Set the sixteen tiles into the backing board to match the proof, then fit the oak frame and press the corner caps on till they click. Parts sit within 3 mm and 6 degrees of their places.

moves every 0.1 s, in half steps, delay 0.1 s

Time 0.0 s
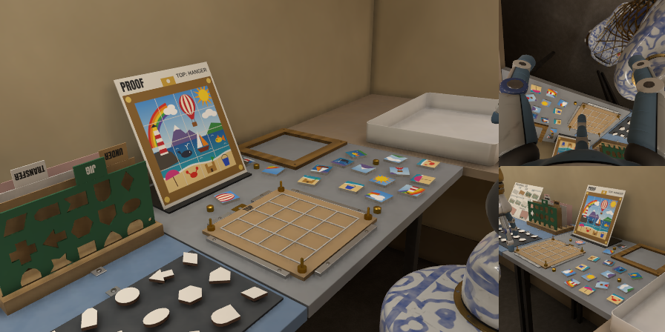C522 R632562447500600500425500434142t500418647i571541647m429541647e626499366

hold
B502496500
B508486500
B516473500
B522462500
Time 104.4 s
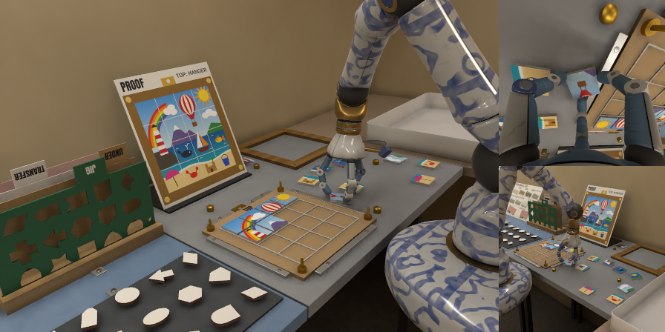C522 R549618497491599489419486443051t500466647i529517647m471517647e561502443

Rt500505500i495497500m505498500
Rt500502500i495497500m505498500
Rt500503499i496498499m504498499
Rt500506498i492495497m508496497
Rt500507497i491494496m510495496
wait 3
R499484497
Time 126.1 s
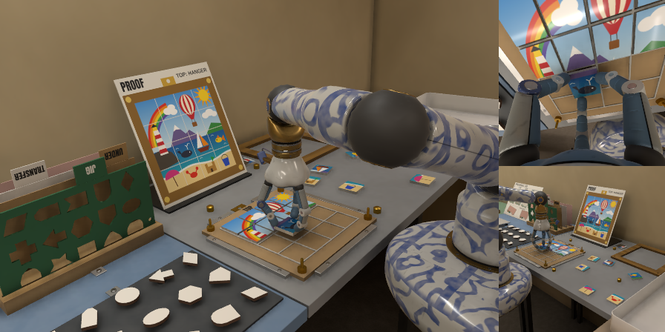C522 R512614457500600500600500504045t500471647i527516647m473516647e538541381

R503502499
R503504497
R503510499
R502516501
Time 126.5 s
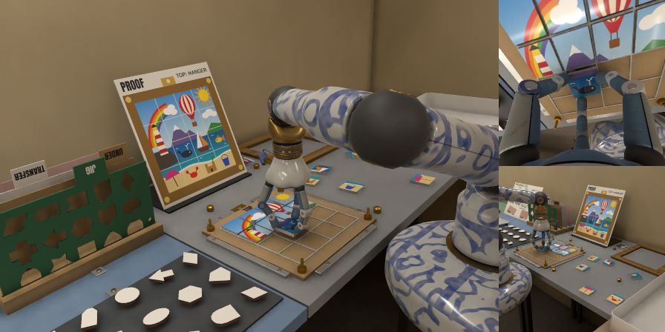C522 R512614457500600500600500504045t500471647i527516647m473516647e538541380

R500514500
R500508500
R500504500
R500504500
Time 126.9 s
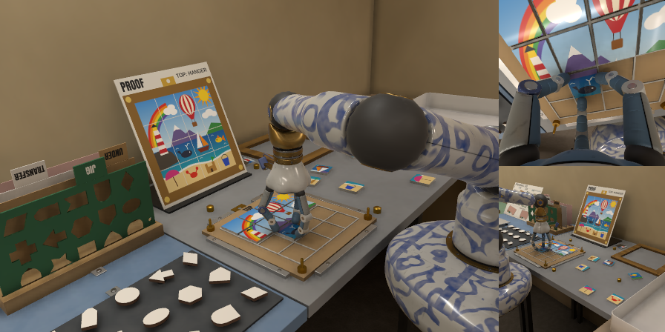C522 R512617457500600500600500504045t500471647i527516647m473516647e537542380

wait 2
Rt500507498i491495497m509495497
Rt500502499i496497498m504497498
Rt500496499i501500499m499501499
Rt500494500i503501500m497502500
Rt500494500i504502500
Rt500493501m496502501
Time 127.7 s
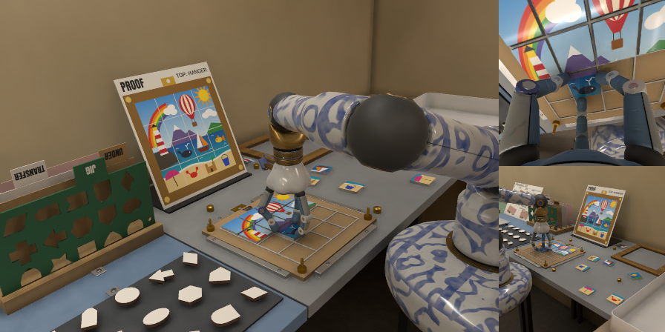C522 R513617457500600500600500504047t500470646i528516646m472516646e537542380

Rt500493501m499501500
Rt500492501
Rt500491502m499500500
Rt500491502m499500500
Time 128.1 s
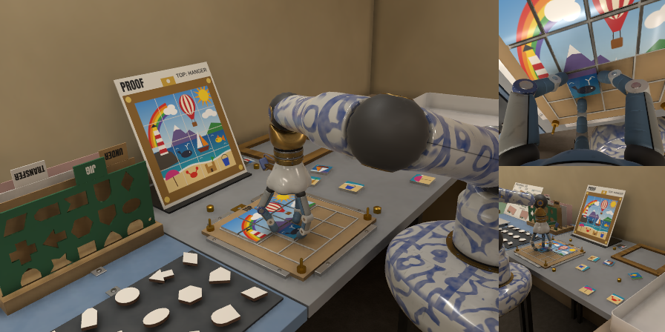C522 R513617457500600500600500504053t500467646i531518647m470518647e537542380

R497498501t500488502i503502500m496502500
R497494501t500487501m497502500
R501484509500498500500t500490501
R506468522500492500500t500495500e496486516
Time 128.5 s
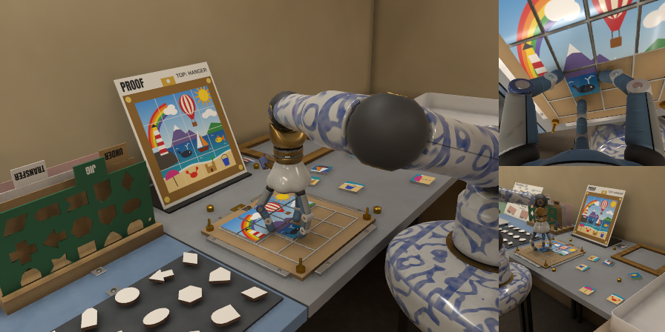C522 R513616457500600500600500504064t500457647i533519647m467519647e537542380

R519466555500476500500t500504500e485476542
R532478593501454498500t500506500e473470578
R541488618500438500500t500505500e469466604
R544494626500426500500e473466616
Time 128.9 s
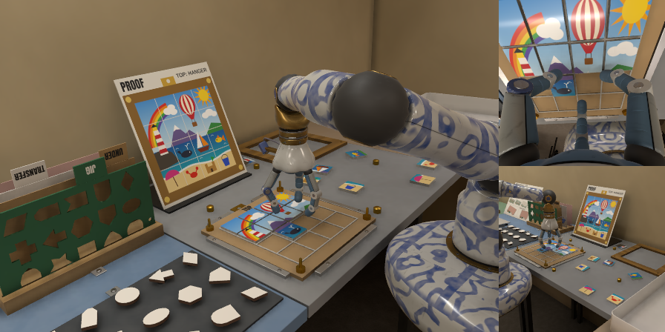C522 R518611472500600500596500529063t500459647i534520647m466520647e534537390

R546498626500420500500e481468622
R544500627502416501500e493474624
R544500627502414501500e502480624
R544498627502412501500e510486625
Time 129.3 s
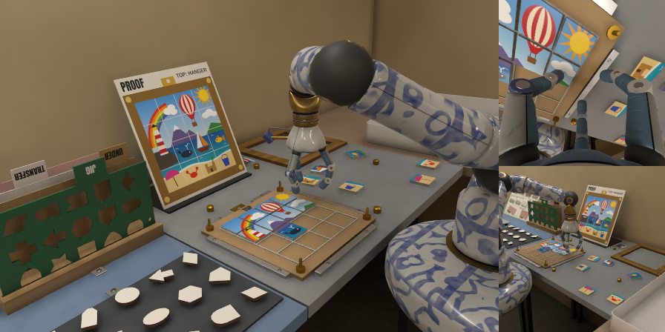C522 R527610499500600499562501578062t500461647i534520647m466520647e530530417

R544500627502414501500e517492623
R544500627502418501500e524500622
R543502623502426501500e528510617
R542506616502436501500e533520610
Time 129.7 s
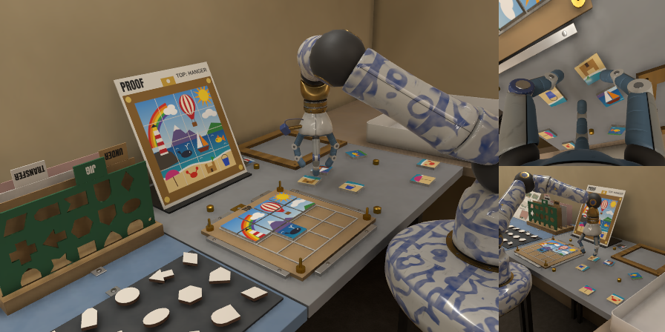C522 R537610527500600499505501600062t500461647i534520647m466520647e534529445

R533512595502450501500e531524590
R521518565502468501500e521522560
R510520534502484501500e509516532
R502518512e500510511
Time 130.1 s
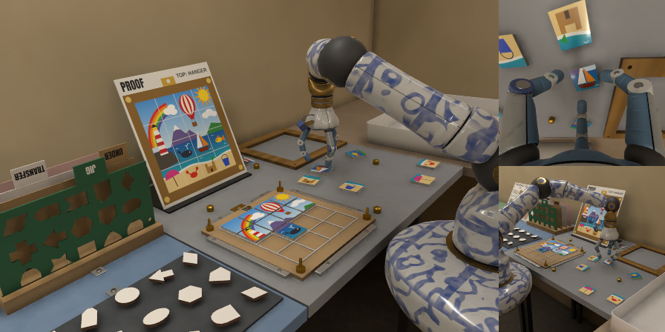C522 R544613544501600499473501596062t500461647i534520647m466520647e540534464

R499512502t500502500i499499500m501499500
R498506499t500505499i495497499m505497499
Rt500503500i498499500m502499500
Rt500503499i498499499m502499499
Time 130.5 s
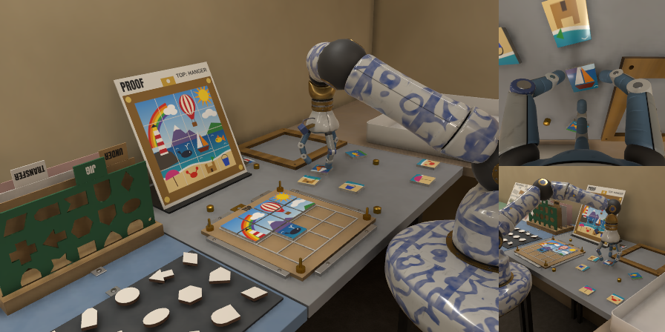C522 R544615545500600499472501596057t500463647i532518646m469518646e540535466

Rt500505499i494497499m506496499
Rt500502500i499499500m501499500
Rt500504499i495497499m505497499
Rt500498501i502501501m498501501
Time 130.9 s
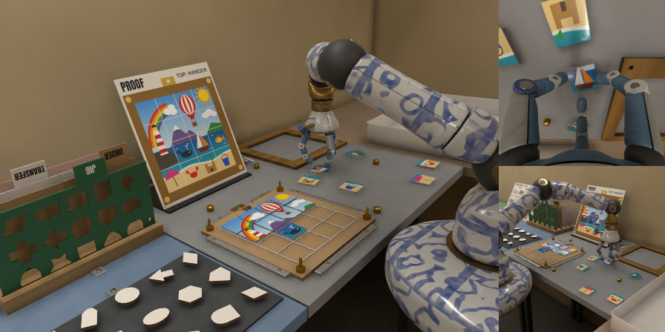C522 R544615545500600500472500596048t500468646i528516646m472516646e540535466

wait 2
R501508498t500499500
R501516496500502500500
R499516497
R498512499
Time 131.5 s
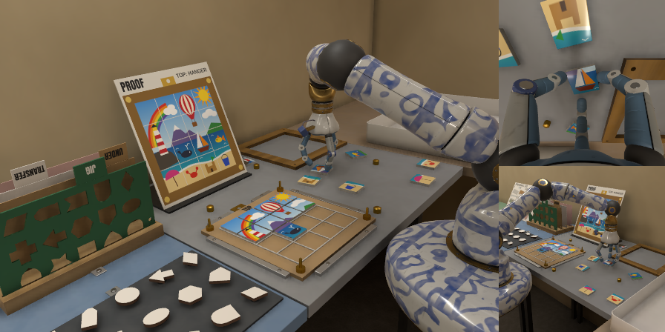C522 R544617545500600499473501596053t500465647i530517647m470517647e540536466

R500508500
hold
hold
Rt500503500i498499500m503499500
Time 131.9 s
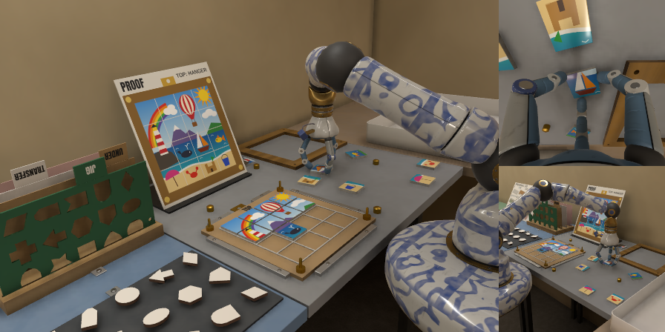C522 R544619545500600500473501596053t500465647i530517647m470517647e540537466

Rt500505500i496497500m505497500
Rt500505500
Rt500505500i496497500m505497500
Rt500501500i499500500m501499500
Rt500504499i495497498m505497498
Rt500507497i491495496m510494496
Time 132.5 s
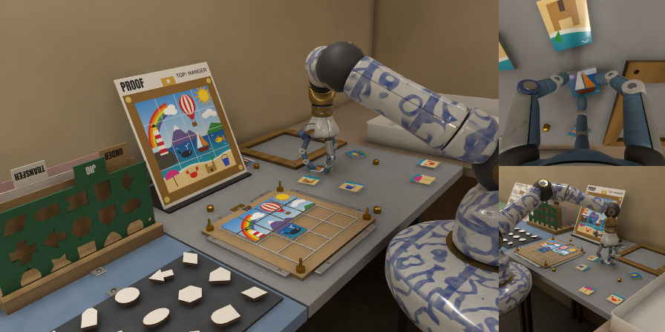C522 R544619545500600500473501596045t500469647i527516647m474515647e540536466

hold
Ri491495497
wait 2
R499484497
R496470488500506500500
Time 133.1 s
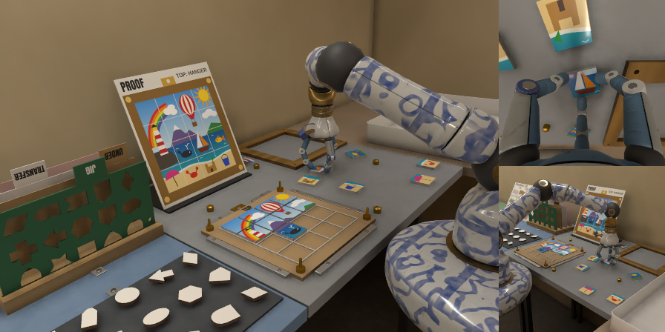C522 R544619545500600500473501596045t500469646i527516647m474515647e540536466

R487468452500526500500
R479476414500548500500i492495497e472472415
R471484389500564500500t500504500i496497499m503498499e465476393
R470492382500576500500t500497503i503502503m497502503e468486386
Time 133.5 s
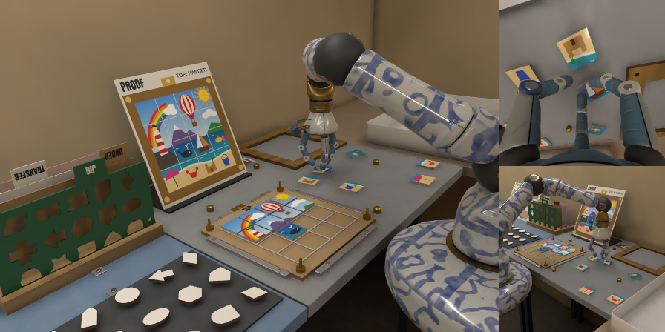C522 R540613532500600500497500600027t500476644i519511644m483510644e537531456

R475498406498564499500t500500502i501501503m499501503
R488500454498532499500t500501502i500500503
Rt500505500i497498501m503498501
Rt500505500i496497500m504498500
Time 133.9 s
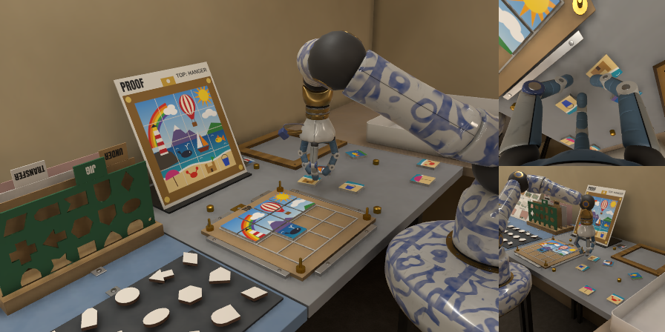C522 R536612517499600500533500595028t500477647i519511647m482511647e532529438

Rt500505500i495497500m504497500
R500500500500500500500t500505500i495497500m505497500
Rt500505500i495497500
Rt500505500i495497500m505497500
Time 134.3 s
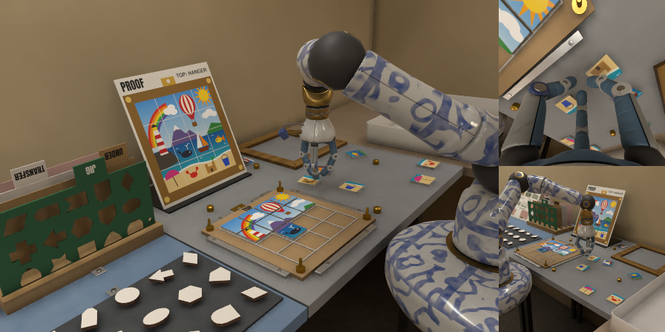C522 R536612517500600500532500595016t500483647i514508647m486508647e532529438

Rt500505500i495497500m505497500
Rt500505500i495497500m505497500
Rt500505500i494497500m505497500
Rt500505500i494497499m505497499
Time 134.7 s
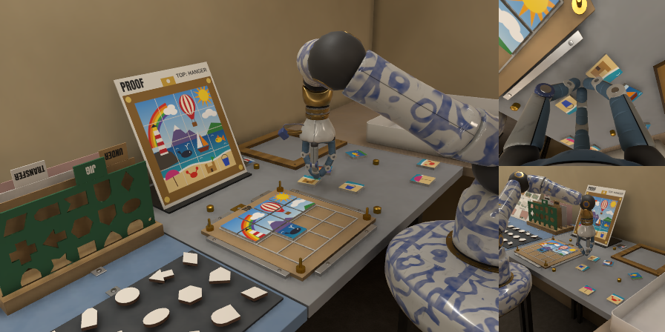C522 R536612517500600500532500595004t500489647i509505647m492505647e532529438

R501498503500498500500t500497500i503502499m496502499
R504490512500492500500t500490500i509505499m491506499
R510484530500478500500t500485499i514508499m486508499
R519490559500448500500t500482500i517510500m484510500
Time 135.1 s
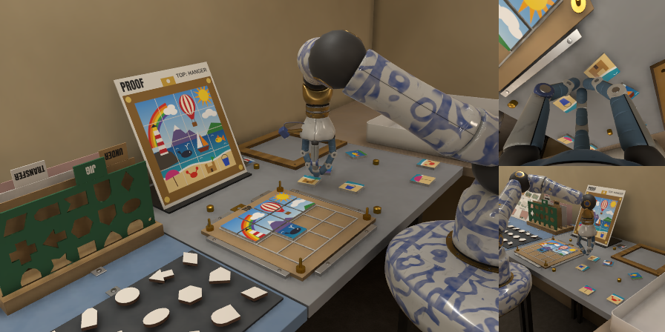C522 R536611519500600500528500596011t500485647i511506646m489507646e533529439

R526498586500422500500t500482500i517510500m483510501e527502584
R528502596500412500500t500484500i515509500m485509500e530510592
R525506588500418500500m489506500e531514584
R521512567502440501500m494503500e525514566
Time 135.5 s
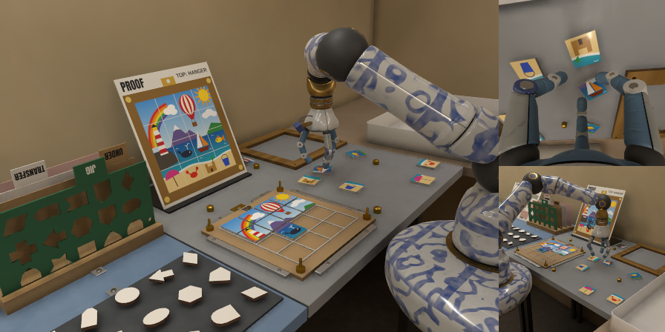C522 R542611536500600499473501596054t500464647i530517646m470517647e538529455

R514520545502464501500e515516543
R506520522502484501500
R501516507t500503500i497498500m503498500
R500508500t500502500
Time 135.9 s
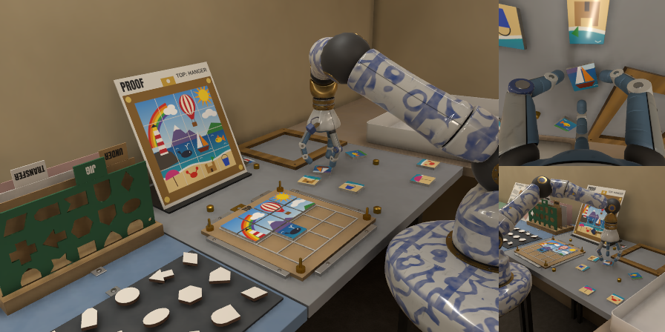C522 R544614544500600499451500587061t500461646i533519646m466519647e542532465

Rt500506499i493496498m508496498
Rt500501500i499500500m501500500
Rt500504499i496498499m505498499
Rt500499501i502501501m499501501
Rt500500501m499500501
Ri502501501
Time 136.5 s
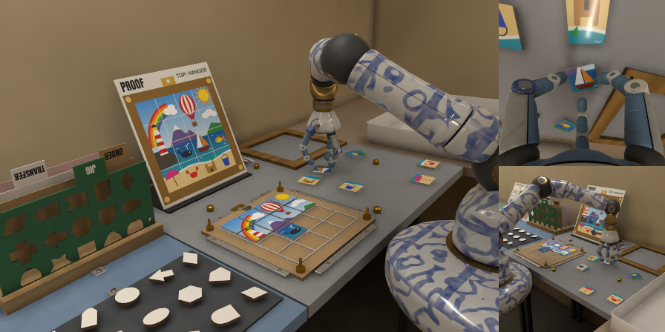C522 R544615544500600500451500587052t500465647i529517646m471517647e542533465

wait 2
R501510498
R501518496
R501518498500502500500
R500512500
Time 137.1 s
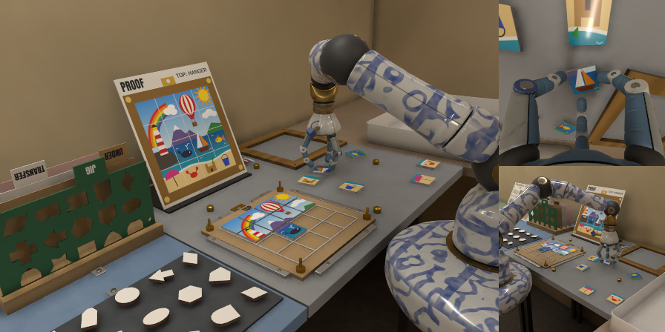C522 R545617544500600500451500587053t500465647i530517647m471517647e541533465

R500508500
hold
hold
R498500499t500504500i498499500m503498500
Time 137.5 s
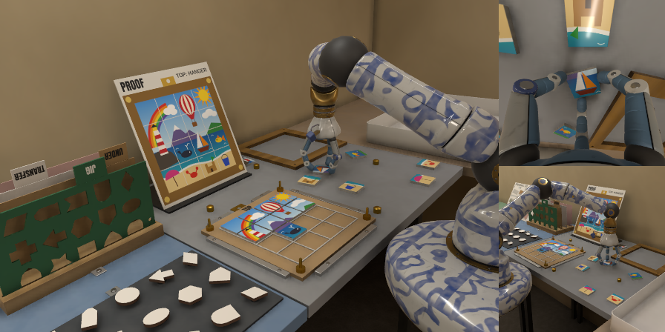C522 R545619544500600500452500588053t500465647i530517647m471517647e541534466

Rt500506500i496497500m505497500
Rt500506500
Rt500506500i496497500m505497500
Rt500506500i499500500m501500500
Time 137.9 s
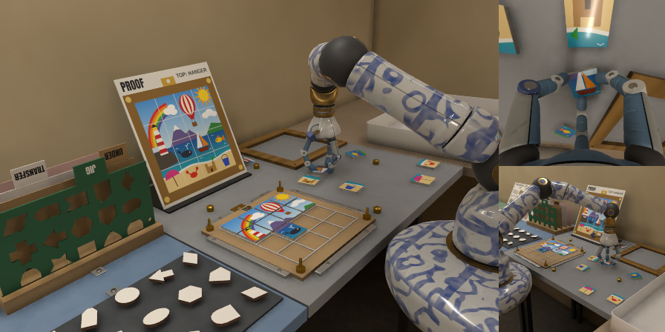C522 R544619544500600500452500588046t500471647i528516647m473516647e541534466

Rt500503499i497498499m504498499
Rt500506497i492496497m509495496
Rt500508496i490494496m511493495
Rt500508497
Rm511494496
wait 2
R499484497
R497468486500508500500
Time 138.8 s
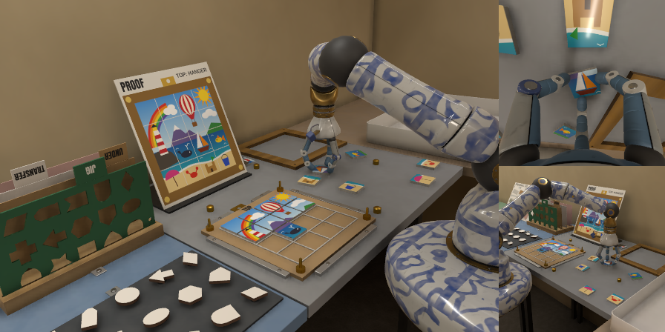C522 R544619544500600500452500588046t500471647i528516647m473516647e541534466

R486466449500532500500e484476448
R474474410500556500500e470474413
R468484388500576500500e466478391
R467492383498588499500e468488386
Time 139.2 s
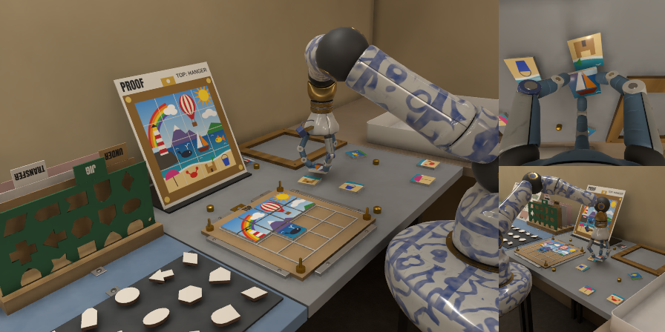C522 R540613530499600501479499598046t500471647i528516647m473516647e538529455

R468498386498594499500e472498387
R468500388498596499500e478506390
R469500390498596499500e482514389
R469500390498594499500e489520388
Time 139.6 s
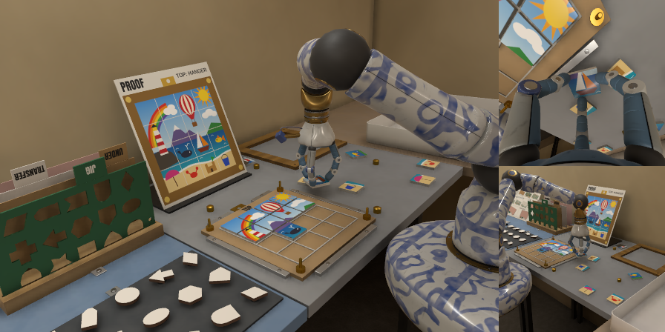C522 R533612506499600501547500588045t500471647i528516647m473516647e532527430

R469500389498594499500e496526386
R468500386498592499500e503530385
R469502390498584499500e512530390
R471502400498570499500e519530400
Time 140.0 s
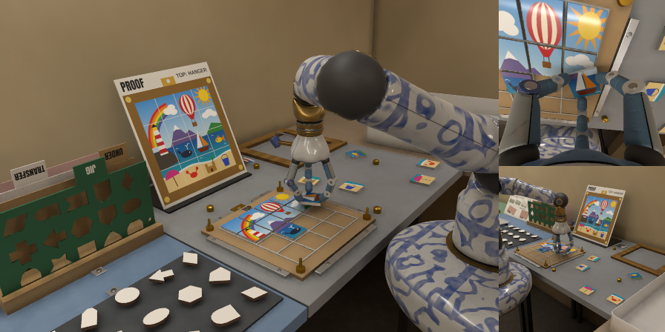C522 R526612482500600501593500538045t500471647i528516647m473516647e531533405

R479502423498550499500
R486502449498530499500
R493506475498514499500
R497510492
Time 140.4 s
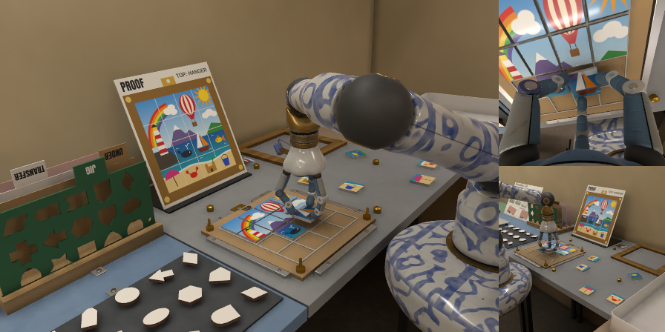C522 R522613467500600500600500506045t500471647i528516647m473516647e535538388

R500508500
R501504503499500502500
hold
R500500500
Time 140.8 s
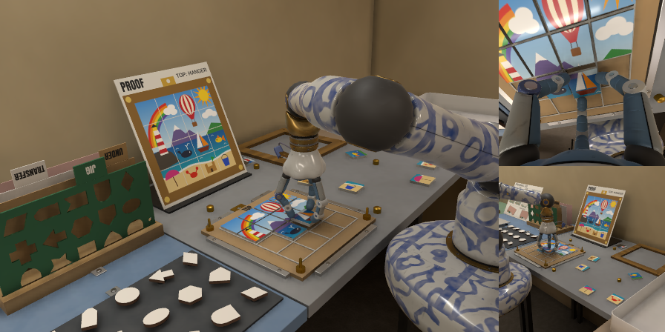C522 R522614467500600500600500505045t500471647i528516647m473516647e535538388

hold
hold
R497502501500502500500
R497504503
R497504501
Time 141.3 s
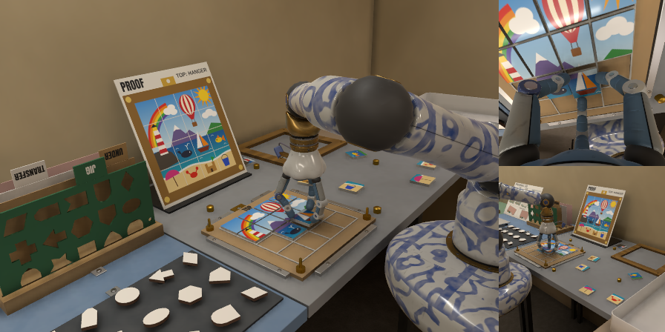C522 R522615467499600500600501504045t500471647i528516647m473516647e535538388

R500504500
R500506500
R499506502
R500506500
